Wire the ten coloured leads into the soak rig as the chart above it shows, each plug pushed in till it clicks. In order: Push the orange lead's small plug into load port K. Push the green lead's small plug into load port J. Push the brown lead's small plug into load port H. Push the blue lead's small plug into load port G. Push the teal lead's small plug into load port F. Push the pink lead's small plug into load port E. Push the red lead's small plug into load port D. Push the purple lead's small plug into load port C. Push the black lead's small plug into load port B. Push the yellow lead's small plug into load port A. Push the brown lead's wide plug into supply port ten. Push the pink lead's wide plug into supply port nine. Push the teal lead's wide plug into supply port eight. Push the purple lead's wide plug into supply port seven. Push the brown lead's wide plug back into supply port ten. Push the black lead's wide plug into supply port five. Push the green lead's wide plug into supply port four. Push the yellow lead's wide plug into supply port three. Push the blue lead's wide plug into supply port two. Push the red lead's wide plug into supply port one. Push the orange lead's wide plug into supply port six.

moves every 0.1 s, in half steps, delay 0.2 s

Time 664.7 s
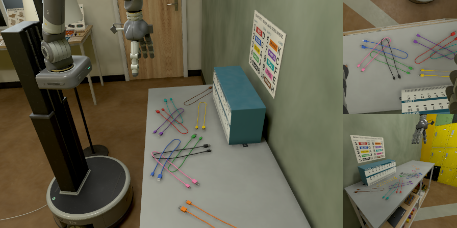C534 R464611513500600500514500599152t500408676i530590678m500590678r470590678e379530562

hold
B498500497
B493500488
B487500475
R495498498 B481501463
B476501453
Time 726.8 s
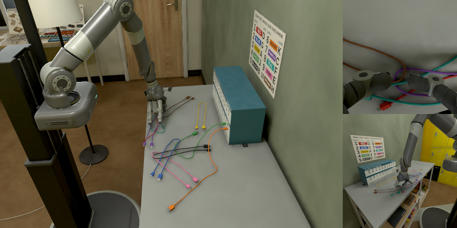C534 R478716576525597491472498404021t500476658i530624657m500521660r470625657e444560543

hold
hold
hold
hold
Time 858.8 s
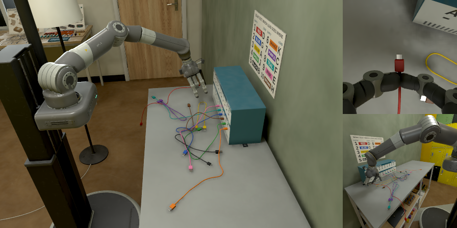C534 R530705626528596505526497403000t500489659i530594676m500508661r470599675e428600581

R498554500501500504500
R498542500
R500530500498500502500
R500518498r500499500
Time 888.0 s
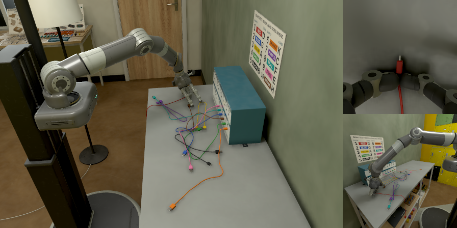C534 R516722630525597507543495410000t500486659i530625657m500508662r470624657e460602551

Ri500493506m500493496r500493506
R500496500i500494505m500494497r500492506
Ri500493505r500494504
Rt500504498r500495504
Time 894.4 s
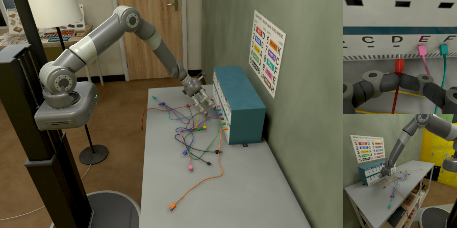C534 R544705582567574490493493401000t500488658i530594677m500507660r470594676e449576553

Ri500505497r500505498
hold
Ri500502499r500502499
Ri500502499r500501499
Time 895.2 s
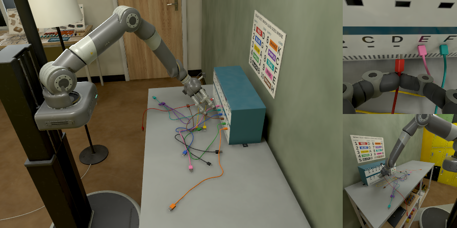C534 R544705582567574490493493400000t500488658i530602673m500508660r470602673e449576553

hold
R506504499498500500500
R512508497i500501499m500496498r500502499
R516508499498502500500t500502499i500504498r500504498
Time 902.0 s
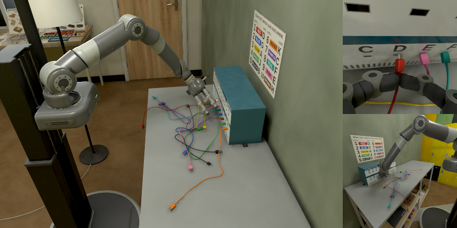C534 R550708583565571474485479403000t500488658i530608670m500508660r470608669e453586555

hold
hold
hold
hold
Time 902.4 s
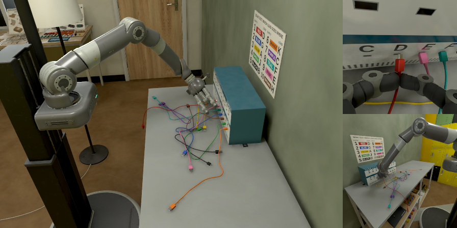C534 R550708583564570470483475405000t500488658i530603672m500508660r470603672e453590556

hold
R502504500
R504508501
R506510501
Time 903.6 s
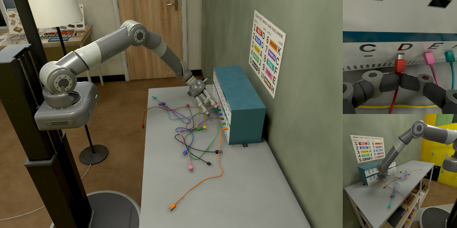C534 R551711583564570470483475405000t500488658i530603672m500508660r470603672e454593557

hold
Ri500501500
hold
R502500500
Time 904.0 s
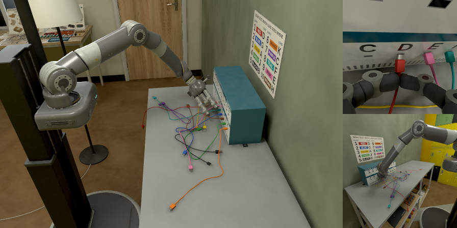C534 R551711583564570470483475405000t500488658i530602672m500508660r470602672e454593557

R504502499
hold
R504500499
Ri500501500m500494497r500501500
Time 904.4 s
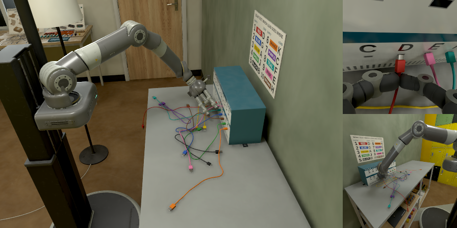C534 R551712583564570470483475405000t500488658i530603672m500508660r470602672e454594557

Ri500502499r500503499
Ri500503498r500504498
Ri500504497r500504497
R502496498500498492500i500504497r500504497
R500496498501496485500i500504498r500504498
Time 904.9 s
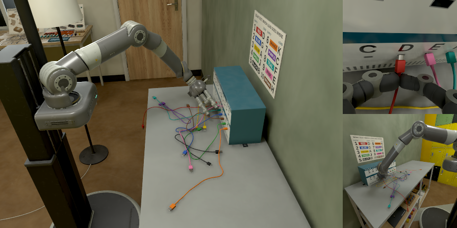C534 R551712583564570470483475405000t500488658i530604671m500508660r470605671e454594557

R500494498501498484500
R500494498501498484500
R500496498502496483500t500504498
R500494498503496485500
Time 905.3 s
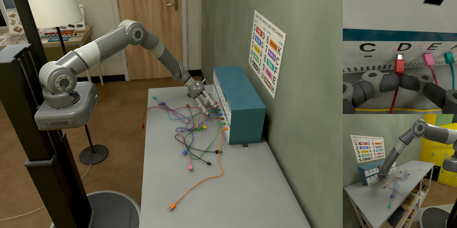C534 R551711583571565471482477404000t500488658i530610668m500507660r470610668e451593560

R500494498500498490500i500498501m500493496r500499500
Rt500505497i500497502r500498501
Ri500495503m500491495r500496502
Rt500506496i500494503r500494504
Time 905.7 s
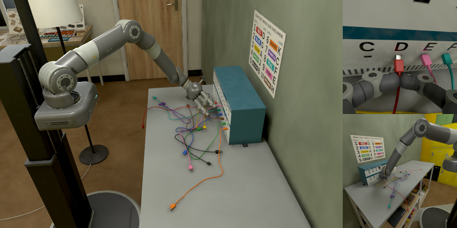C534 R551710583577558474483480404000t500488659i530609669m500508661r470609669e447593565

Rt500507496i500495503m500490494r500493504
R503496497505498493500i500494503r500493504
R503494497511496485500i500493503
R503492495513494483500m500490494r500495502
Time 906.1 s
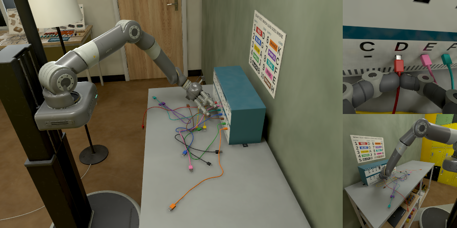C534 R551710583578557474482479404000t500488658i530603672m500508660r470604672e446594565

R503490495512494481500i500496502r500496502
R505490495512494481500i500498501r500496502
R505488495510494481500r500497501
hold
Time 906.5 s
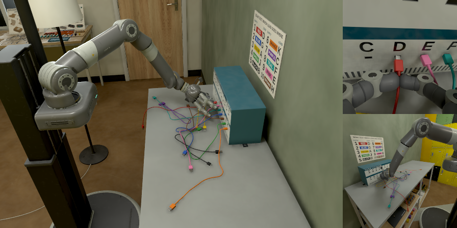C534 R551710583585550482485490402000t500488659i530596675m500507660r470598675e442594569

R507490494503500495500
hold
hold
hold
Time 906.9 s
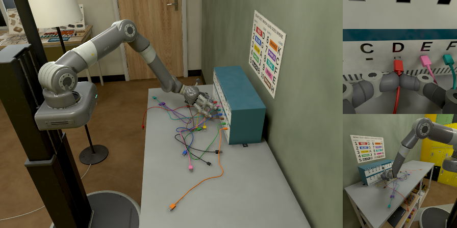C534 R551709583588545487487496401000t500488659i530595676m500507660r470595676e440595571

hold
R505494497t500511493i500502499m500484490r500502499
R504496499t500513491i500503499m500481487r500503499
Rt500514491m500480487
Rm500479486
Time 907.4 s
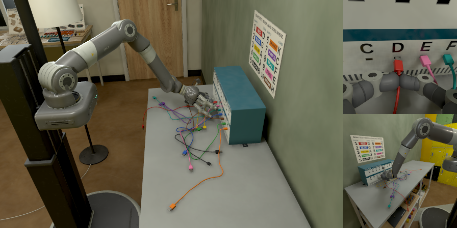C534 R551709583589545487487496401000t500488659i530596676m500507660r470596675e440595571

R502496498t500514490
R500496498t500515490i500499500m500478485r500499500
R498498498m500477484
Rt500516489i500498501r500498501
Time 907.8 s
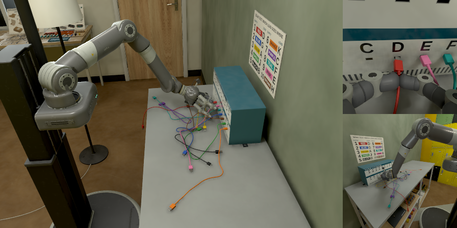C534 R551709583589544487487496401000t500488659i530598675m500507660r470598675e440595571

Rm500476483
Ri500498501r500498501
Rt500516489
Rr500498501
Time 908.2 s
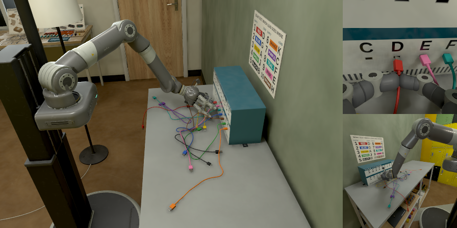C534 R550709583589544486487496401000t500488659i530596676m500507661r470597675e440595571

Rt500517489
hold
hold
Rt500516490i500499500m500476483
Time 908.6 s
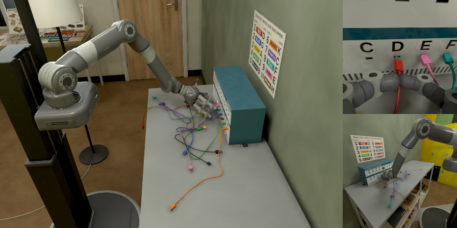C534 R550709583589544486487496401000t500488659i530595676m500507661r470595676e440595571

Rt500512492i500497501m500481487r500497501
R498502500t500509494i500496502m500486491r500495502
R492498500499500504500t500508495i500498501m500487492r500497501
R485496499498500509500i500501500r500500501
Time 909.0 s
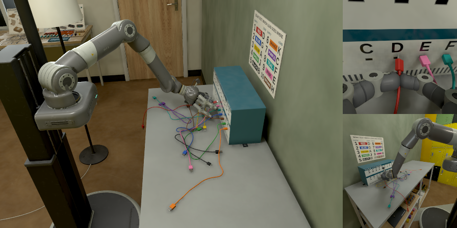C534 R550709583589544486487496401000t500489659i530593677m500507661r470594676e440595571

R487494499496502517500t500510494m500485490r500502499
R494492499493504526500t500511493i500502499m500483489
R500492500494504528500t500513492m500480487
R504496499494504530500t500514491m500478485
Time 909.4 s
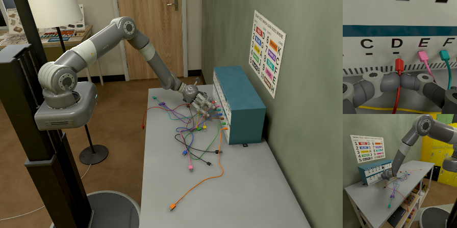C534 R548708583584552484486492401000t500489659i530593677m500508661r470593677e440591570

R508496500492504530500t500515490m500476483r500501500
R513498501492504528500t500516489m500475482
R510498500496504521500
hold
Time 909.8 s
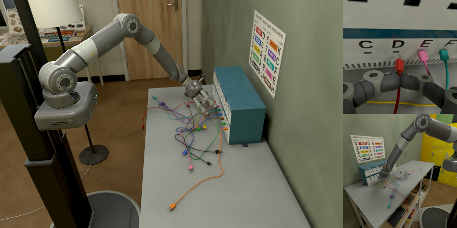C534 R548708582570568478486483402000t500489659i530594676m500507661r470595676e447586562

Rt500514490m500478484r500499500
Rt500511493i500497501m500483489r500497501
Rt500508495m500487492r500497501
R500500500496498501500i500499501r500499500
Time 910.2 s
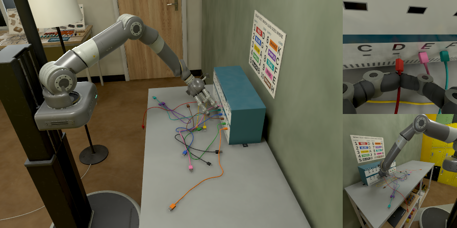C534 R549708582565572476486481403000t500489659i530594676m500507661r470594677e451586557

R496500501482498500500i500501500r500501500
R492500502469498499500i500502499
R493502504463498500500t500509494m500485491
R495500503463500500500t500511493m500483489r500501500
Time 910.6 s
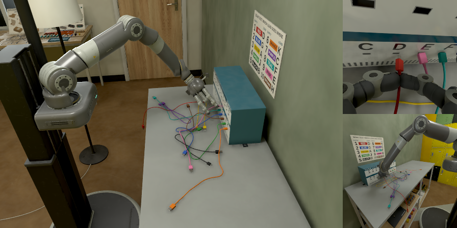C534 R549708582566570471487472405000t500489659i530593677m500508661r470593677e451588558

R496500501463500500500t500512492i500501500m500481487
R498500502463498500500t500513491m500479485
R498502502463498498500t500515490m500477483
R498502502463498498500t500516489m500475482
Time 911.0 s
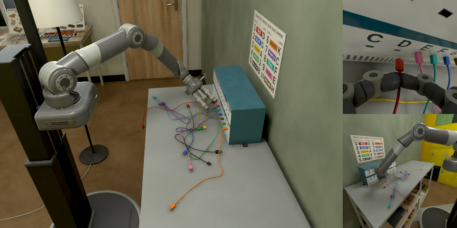C534 R548708582566559453488447416000t500489659i530594676m500508661r470595677e450599563

R500500500463498498500
R502500502465498497500
R504502501465498499500
R504502501467498499500
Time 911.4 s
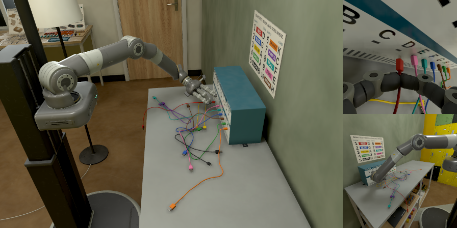C534 R548707583567543440489425434000t500489659i530594677m500507661r470595677e447614568

R504500499479498498500
hold
Rt500514490m500477484r500499500
Rt500511493i500497501m500482489r500498500
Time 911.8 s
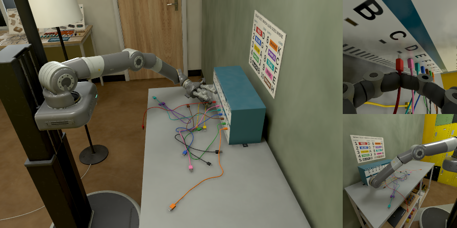C534 R548707583568531433489414450000t500489659i530594677m500507661r470595677e445631569

R500500500498500500500t500508495m500487492r500498501
R502502500492500502500i500499500r500499500
R506502499488500503500r500501500
R505502497490500502500i500502499
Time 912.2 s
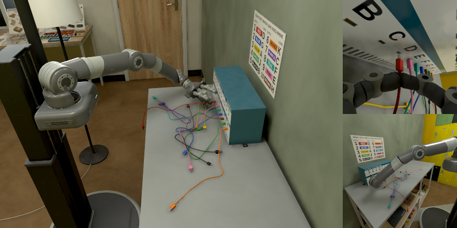C534 R549707583568530433490413451000t500489659i530592677m500508661r470593677e445631569

R503500497492498502500r500502499
hold
hold
hold
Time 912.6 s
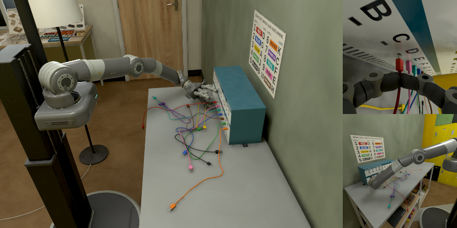C534 R549707582568526431492410457000t500489659i530593677m500508661r470594677e445638568

Ri500501500
R500500500
hold
hold
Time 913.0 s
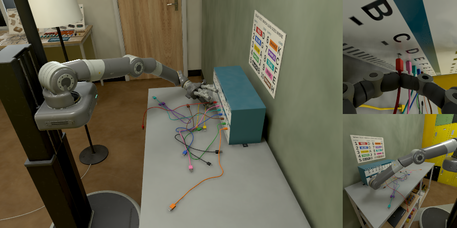C534 R549707582568526431491410457000t500489659i530594676m500508661r470594676e445638568

hold
hold
hold
hold
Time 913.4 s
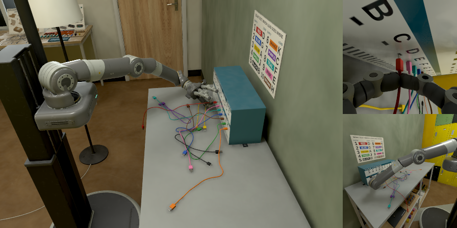C534 R549707582568526431491410457000t500489659i530595676m500508661r470594676e445639568

hold
hold
hold
hold
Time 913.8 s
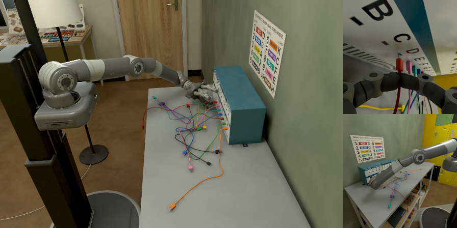C534 R550707582568526431491410457000t500489659i530595676m500507661r470594676e445639568

hold
hold
hold
hold
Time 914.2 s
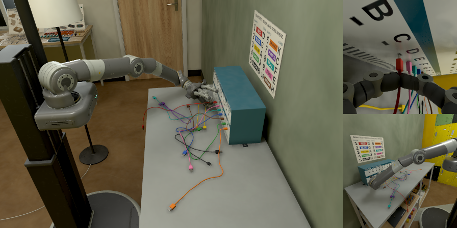C534 R550707582568526431491410457000t500489659i530595676m500507661r470594676e445639568

hold
hold
hold
hold
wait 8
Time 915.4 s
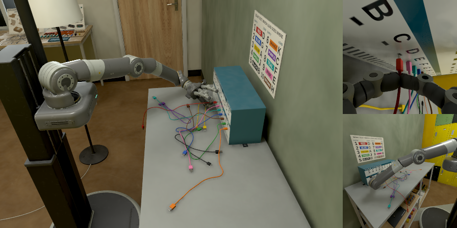C534 R549707582568526431491410457000t500489659i530595676m500507661r470594676e445639568

hold
hold
hold
hold
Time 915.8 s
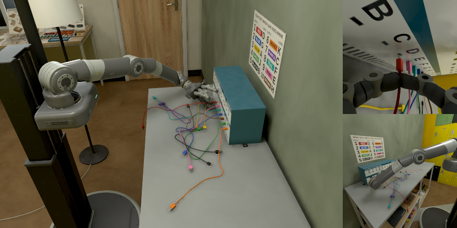C534 R549707582568526431491410457000t500489659i530595676m500507661r470594676e445639568

hold
hold
hold
hold
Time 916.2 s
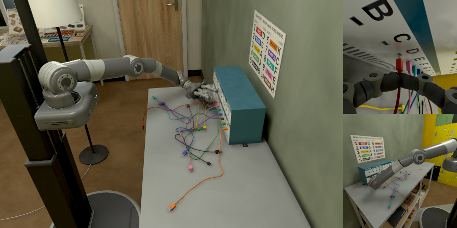C534 R549707582568526431491410457000t500489659i530595676m500507661r470594676e445639568

hold
hold
hold
hold
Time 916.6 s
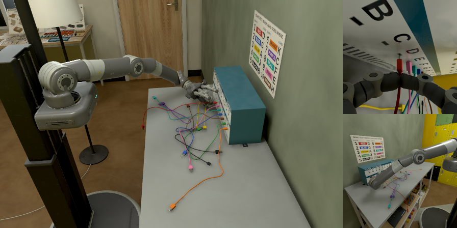C534 R550707582568526431491410457000t500489659i530595676m500507661r470594676e445639568

R488490501504502499500
R478480503511504496500
R475468505521508493500t500509494m500486491
R477464507527512492500m500487492
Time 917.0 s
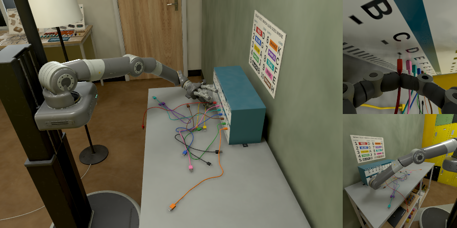C534 R549707582567527431491411456000t500489659i530595676m500507661r470594676e445636569

R486464509530512489500t500510493m500485490
R490470508532512489500t500511493m500482489e495436505
R492470510530514487500t500513491m500480487
R494470510530514487500t500514490m500478485
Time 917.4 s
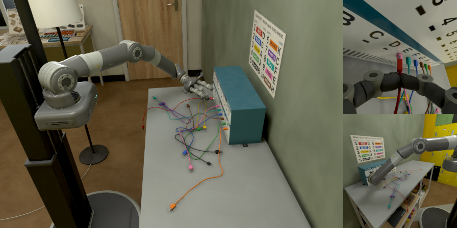C534 R544700584565535433481422441000t500489659i530595676m500507661r470594676e445618571

R496472509530512485500t500515489m500476483
R498468509530510485500t500516488m500475482
R496464511530506485500
R498460511531504483500t500516489
